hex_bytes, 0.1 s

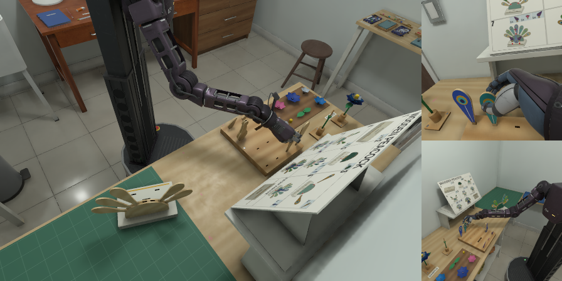R 371 679 597, 72 63 29, 44 -9 -90, 22, tips 12 22 104, 20 56 106, 6 57 105, -8 33 56, -18 33 50. Base. Camera 791, 6 78 63, 100 -8 0

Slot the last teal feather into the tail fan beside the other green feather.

800800800800800800D8080080C8008007F180180A7EA801800800800800800800800800800
